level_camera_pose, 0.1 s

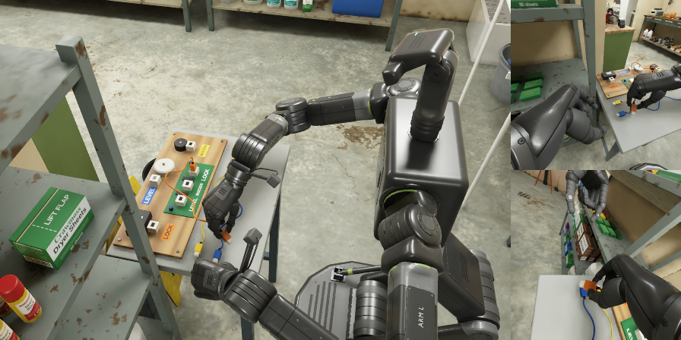R -89 952 658, -3 98 -18, -70 -14 -70, 4, tips 15 34 124, 15 62 125, 7 44 70, -10 40 62, -21 39 56. L -88 874 509, 13 82 56, 98 0 -22, 23, tips 15 -20 125, 15 -74 126, 7 -43 74, -10 -40 66, -21 -39 60. Base. Camera 1910, -1 74 68, 100 1 0
R478738415497598482430486430004t500500500i500500500m500500500r500500500l500500500 L478719377513582556598500478023t500500500i500500500m500500500r500500500l500500500 B500500500

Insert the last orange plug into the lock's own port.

R469737418476597496442483420000t501508498i501491498m500500497r500500497l500500499
